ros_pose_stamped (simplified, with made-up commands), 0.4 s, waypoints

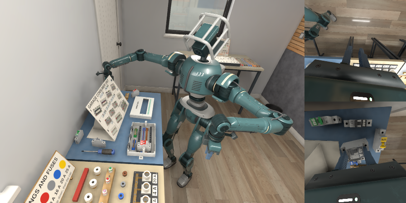R 434 -593 95, 0 0 -100, -49 -87 0, 44. L 395 381 197, 0 1 -100, 77 64 0, 22. Base. Camera 949 566 847, -54 -61 -58, -77 63 6
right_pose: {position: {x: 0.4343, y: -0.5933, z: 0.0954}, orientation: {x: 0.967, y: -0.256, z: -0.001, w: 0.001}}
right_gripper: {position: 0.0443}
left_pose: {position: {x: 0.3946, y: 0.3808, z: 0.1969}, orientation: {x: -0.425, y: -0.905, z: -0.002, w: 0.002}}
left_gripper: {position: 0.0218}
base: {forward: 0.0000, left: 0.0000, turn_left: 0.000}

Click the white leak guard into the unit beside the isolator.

right_pose: {position: {x: 0.4151, y: -0.5698, z: 0.1939}, orientation: {x: 0.968, y: -0.252, z: 0.000, w: -0.003}}
right_gripper: {position: 0.0344}
left_pose: {position: {x: 0.3940, y: 0.3802, z: 0.1972}, orientation: {x: -0.425, y: -0.905, z: -0.002, w: 0.002}}
base: {forward: 0.0000, left: 0.0000, turn_left: 0.001}
